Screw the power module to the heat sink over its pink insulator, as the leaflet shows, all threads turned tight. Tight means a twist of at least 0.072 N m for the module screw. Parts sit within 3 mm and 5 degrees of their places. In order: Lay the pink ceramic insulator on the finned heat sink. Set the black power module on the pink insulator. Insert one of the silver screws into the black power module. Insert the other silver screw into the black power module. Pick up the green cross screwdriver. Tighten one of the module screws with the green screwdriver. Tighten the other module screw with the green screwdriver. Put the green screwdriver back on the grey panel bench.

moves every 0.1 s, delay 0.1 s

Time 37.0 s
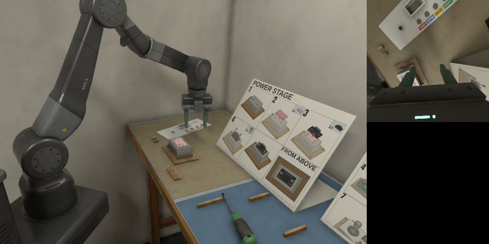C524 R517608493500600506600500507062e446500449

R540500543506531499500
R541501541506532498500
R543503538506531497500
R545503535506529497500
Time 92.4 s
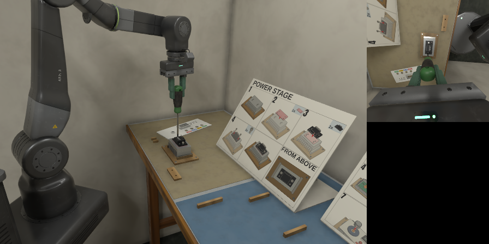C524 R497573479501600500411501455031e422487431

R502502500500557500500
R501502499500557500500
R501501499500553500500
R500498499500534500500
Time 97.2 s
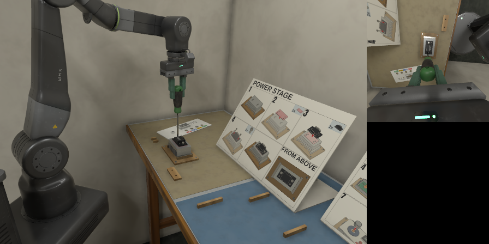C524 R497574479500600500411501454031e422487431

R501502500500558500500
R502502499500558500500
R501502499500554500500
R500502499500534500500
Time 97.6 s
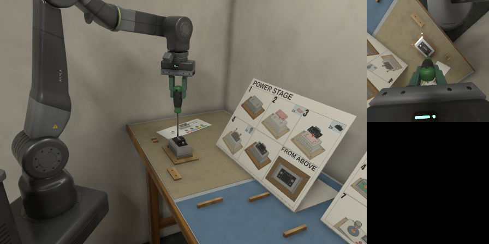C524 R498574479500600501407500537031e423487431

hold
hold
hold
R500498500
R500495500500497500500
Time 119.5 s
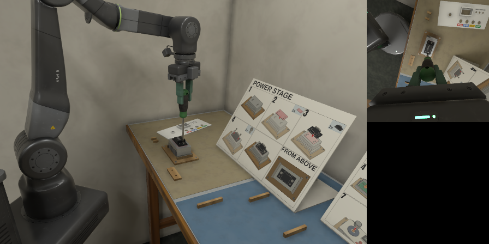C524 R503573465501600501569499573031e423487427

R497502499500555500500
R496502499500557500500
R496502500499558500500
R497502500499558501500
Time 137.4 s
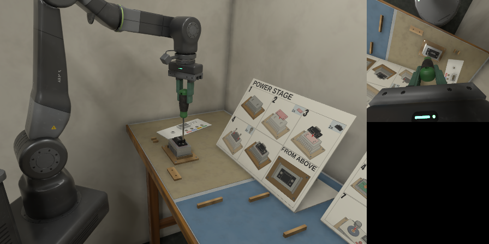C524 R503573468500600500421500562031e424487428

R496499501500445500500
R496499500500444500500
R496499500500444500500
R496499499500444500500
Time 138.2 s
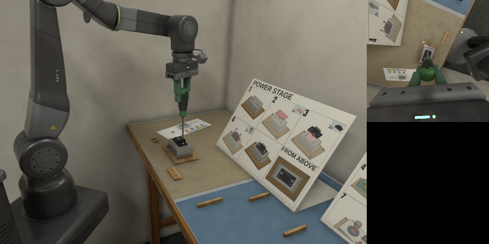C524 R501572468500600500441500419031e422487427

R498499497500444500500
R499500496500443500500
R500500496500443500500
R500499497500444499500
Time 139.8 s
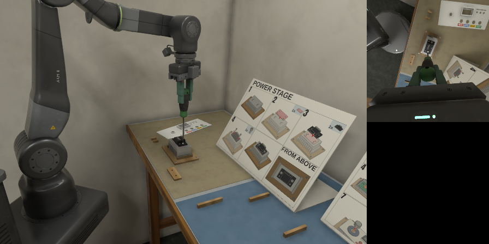C524 R503573465500600500564500577031e423487427

hold
R499503500
R499506500500504500500
R498505499501524500500
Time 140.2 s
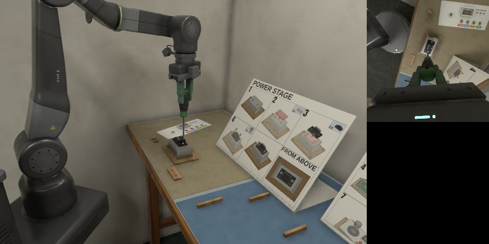C524 R503573465501600500564500577031e423487427

R497502498500546500500
R496502498500557500500
R496502499500559500500
R496502500500559500500
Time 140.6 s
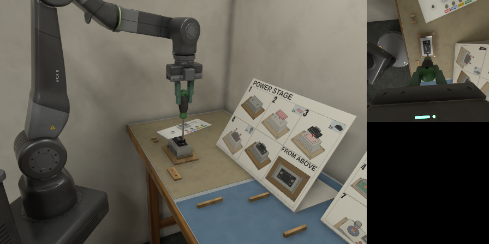C524 R502574465500600501595500530031e423487427

R496502501500559500500
R497502501500559500500
R497502502500559500500
R497502502500559500500
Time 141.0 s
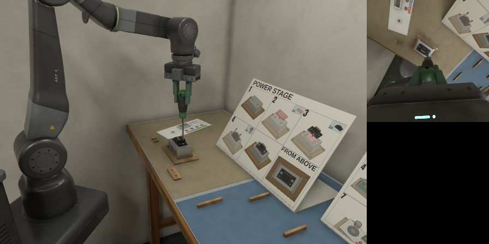C524 R501574465500600501584500446031e422487426

R498502503500559500500
R499502503500559501500
R499502503500559501500
R499502503500559500500
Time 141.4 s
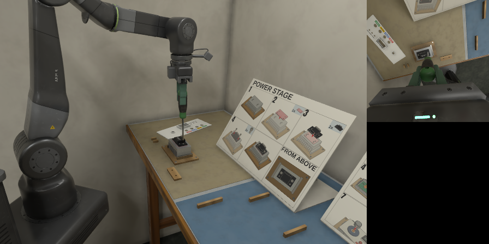C524 R501574466500600500512500401031e422487427

R500502502500559500500
R501502502500559501500
R502502502500559501500
R502502501500560500500
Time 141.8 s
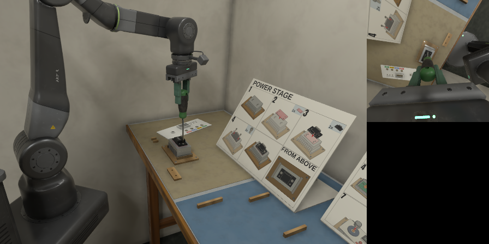C524 R501574468500600501431501428031e422487427

R502502501500556500500
R501502500500535500500
R500502500500514500500
hold
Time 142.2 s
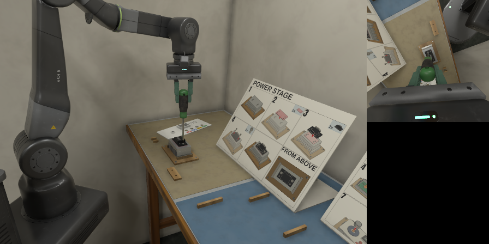C524 R502574468500600500400500491031e423487428

hold
R499502500500500500507
R499499499500498500500
R499488499500500500500
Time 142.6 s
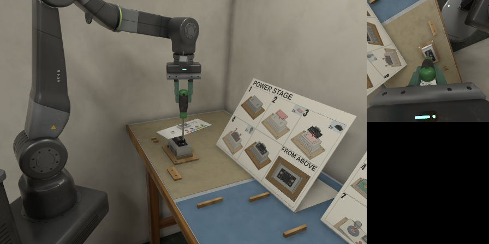C524 R502574468501600500400501492031e423487428

R501475495500503501500
R508476478501502503500
R516486460503500505500
R521497450506499506500
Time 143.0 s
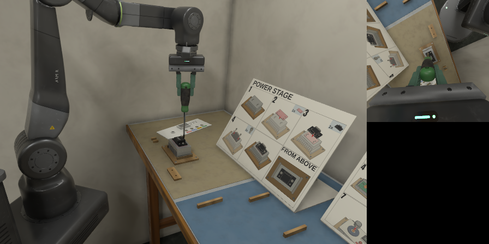C524 R505566462497600502400497494031e423487426

R522505449508498507500
R522510449510497507500
R523512450511497505500
R523512450513497503500
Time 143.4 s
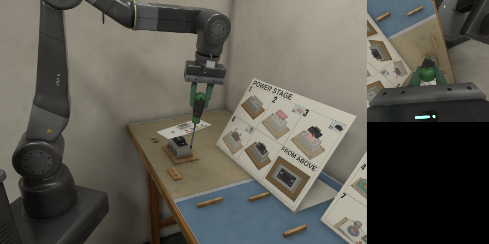C524 R515569440487598515401488489031e431488422

R522513451514497501500
R522514452514498499500
R523514452514498497500
R524515452513498496500
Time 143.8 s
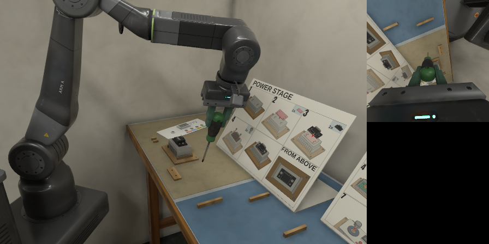C524 R525575418485592535402490483031e444492414

R523516454511498495500
R519517460507499496500
R515518467504500497500
R511519477
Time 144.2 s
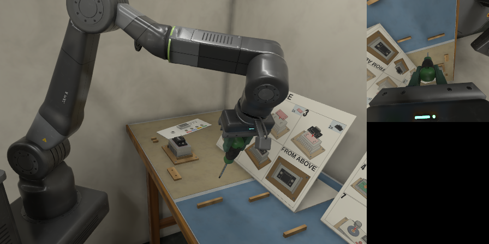C524 R535582399489587548402499480031e457499403

R507519485
R503515493
R500511499
R498509501
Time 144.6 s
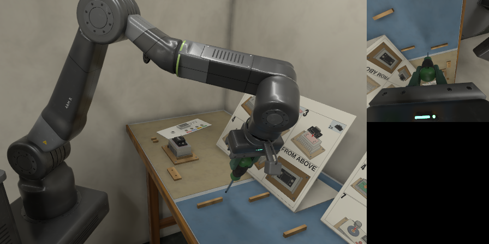C524 R538590393490587549402500480031e463504398

R499510500
R502511491
R503515483500500500507
R505521478
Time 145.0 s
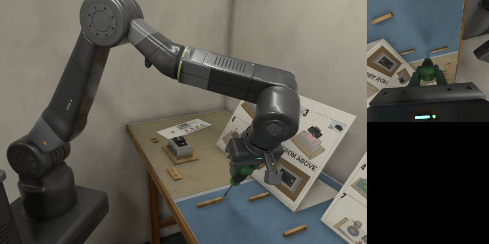C524 R538594390490586550402500480032e465505397

R505525476
R504528476
R503530478
R503531482
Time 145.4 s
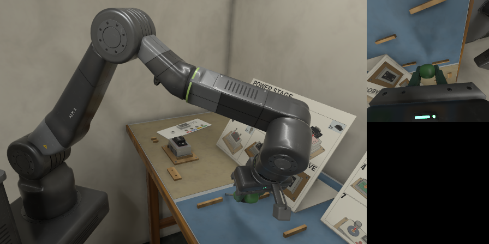C524 R540606380490586550402500480032e472512391

R503533485
R502532488
R501529492
R500522496
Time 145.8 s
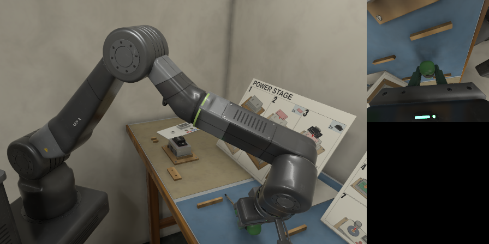C524 R542620373490586550402500480032e478519385

R500516498
R500508500
hold
hold
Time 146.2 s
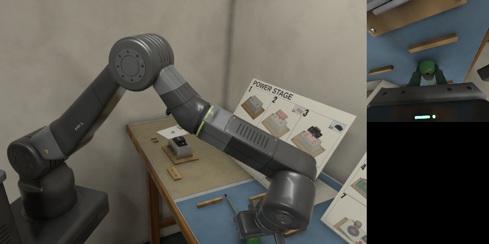C524 R542626372490586550402500480032e481523383

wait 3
R500499502
hold
R499499502
hold
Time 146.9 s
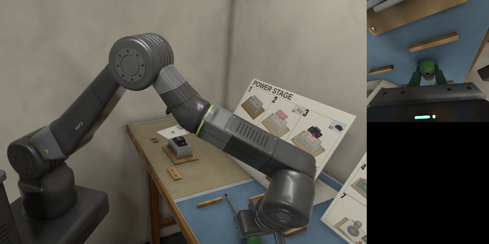C524 R542626373490586549402500480031e481523384

hold
R500500501500500500518
hold
hold
R499499500
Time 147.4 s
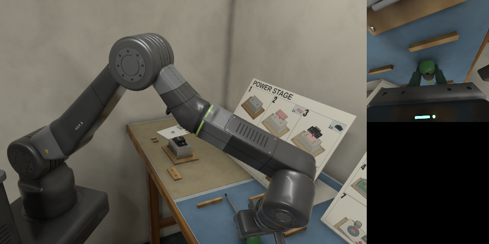C524 R542626373490586549402500480031e481523384

hold
hold
R500493499
R500481497
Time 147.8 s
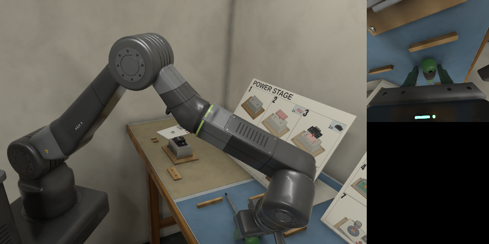C524 R542626373490586549402500480049e481523384

R500471494
R501465491
R501464490
R501466491
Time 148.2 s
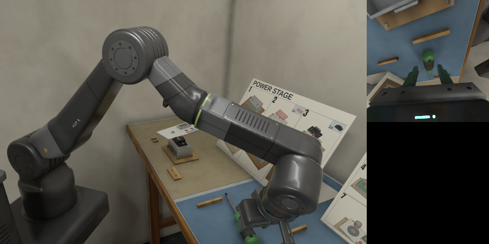C524 R543615370490587549402500481049e478519384

R501470492
R501476494
R501485496
hold
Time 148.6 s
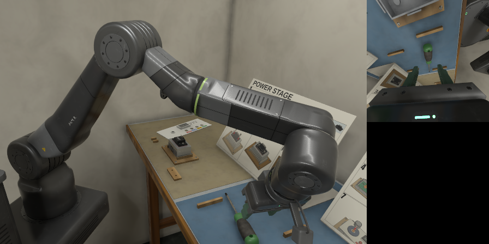C524 R543602366490587549402500481049e475517383

hold
R499499501
hold
hold
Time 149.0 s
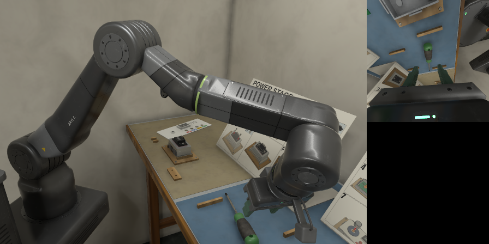C524 R544600365490586549402500480049e475517383

hold
hold
hold
hold
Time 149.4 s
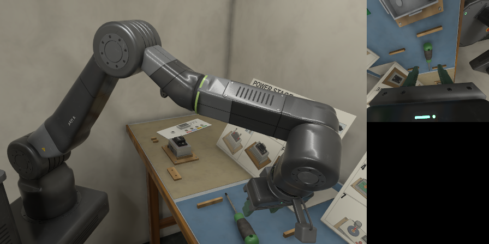C524 R544600365490586549402500480049e475517383

hold
hold
hold
hold
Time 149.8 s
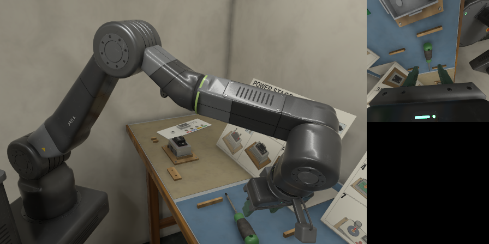C524 R544600365490586549402500480049e475517383

done
